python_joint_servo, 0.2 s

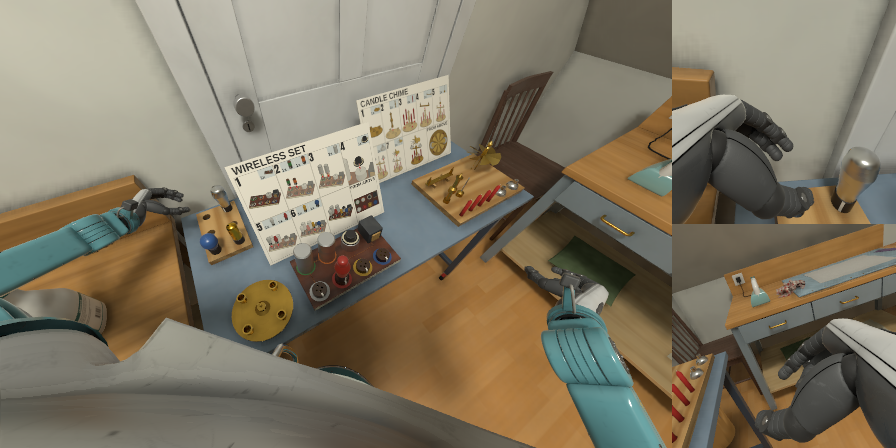R joints -11 33 -8 131 -24 -67 127, 450 -344 178, 81 21 -55, 25 -97 0, 25, tips 15 19 124, 15 75 126, 6 44 74. L joints -32 66 11 85 10 0 121, 432 587 123, 65 -41 -64, -58 -81 -6, 43, tips 15 -17 124, 21 -76 125, 4 -76 125. Torso joints 359. Base. Camera 122 21 626, 58 17 -80, 28 -96 0
right.servo_j([-0.196, 0.571, -0.144, 2.281, -0.411, -1.175, 2.225])
right.gripper.move(0.025)
right.move_thumb(0.015, 0.019, 0.124)
right.move_index(0.015, 0.075, 0.126)
right.move_middle(0.006, 0.044, 0.074)
left.servo_j([-0.550, 1.154, 0.196, 1.486, 0.182, -0.007, 2.118])
left.gripper.move(0.043)
left.move_thumb(0.015, -0.017, 0.124)
left.move_index(0.021, -0.076, 0.125)
left.move_middle(0.004, -0.076, 0.125)
torso.move(0.359)
base.move(0.000, 0.000, 0.000)

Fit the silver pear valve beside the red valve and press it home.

right.gripper.move(0.026)
right.move_index(0.015, 0.075, 0.125)
left.servo_j([-0.549, 1.153, 0.195, 1.489, 0.182, -0.010, 2.117])
